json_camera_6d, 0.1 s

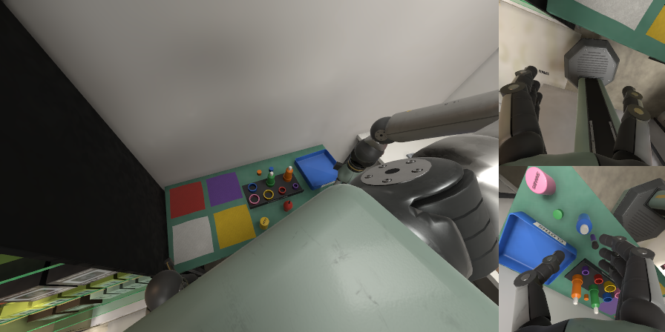R 369 82 748, -1 56 83, -42 75 -51, 54, tips 0 -37 145, 23 35 146, 0 35 147, -23 35 146. L -181 404 578, 0 58 82, 83 -45 32, 126, tips 0 76 145, 23 -74 147, 0 -74 147, -23 -74 147. Base. Camera 806, -1 -58 -82
{"right": {"position": [0.369, 0.082, 0.748], "rotation": [0.907, 0.351, -0.232, -0.420, 0.747, -0.514], "gripper": 0.054, "thumb": [0.000, -0.037, 0.145], "index": [0.023, 0.035, 0.146], "middle": [0.000, 0.035, 0.147], "ring": [-0.023, 0.035, 0.146]}, "left": {"position": [-0.181, 0.404, 0.578], "rotation": [-0.553, -0.680, 0.482, 0.833, -0.453, 0.318], "gripper": 0.126, "thumb": [0.000, 0.076, 0.145], "index": [0.023, -0.074, 0.147], "middle": [0.000, -0.074, 0.147], "ring": [-0.023, -0.074, 0.147]}, "base": [0.000, 0.000, 0.000]}

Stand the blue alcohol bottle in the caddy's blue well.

{"right": {"position": [0.382, 0.095, 0.750], "rotation": [0.925, 0.310, -0.220, -0.380, 0.761, -0.526], "gripper": 0.055, "thumb": [0.000, -0.037, 0.145], "index": [0.023, 0.035, 0.146], "middle": [0.000, 0.035, 0.147], "ring": [-0.023, 0.035, 0.146]}, "left": {"position": [-0.182, 0.404, 0.578], "rotation": [-0.553, -0.679, 0.483, 0.833, -0.454, 0.316], "gripper": 0.126, "thumb": [0.000, 0.076, 0.145], "index": [0.023, -0.074, 0.147], "middle": [0.000, -0.074, 0.147], "ring": [-0.023, -0.074, 0.147]}, "base": [0.000, 0.000, 0.000]}
